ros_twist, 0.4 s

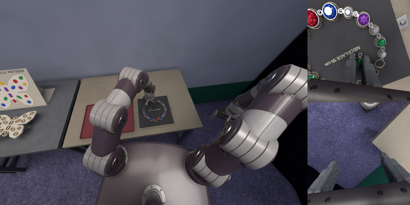R 326 -391 137, 0 1 -100, 43 91 0, 94. L 472 65 29, -1 0 -100, 46 89 0, 17. Base. Camera 13 3 790, 55 4 -83, 7 -100 0

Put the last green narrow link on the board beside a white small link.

right_twist: {linear: {x: 0.000, y: 0.000, z: 0.000}, angular: {x: 0.00, y: 0.00, z: 0.00}}
right_gripper: {position: 0.094}
left_twist: {linear: {x: 0.000, y: 0.000, z: 0.022}, angular: {x: 0.01, y: 0.01, z: -0.02}}
left_gripper: {position: 0.014}
cmd_vel: {linear: {x: 0.000, y: 0.000}, angular: {z: 0.000}}
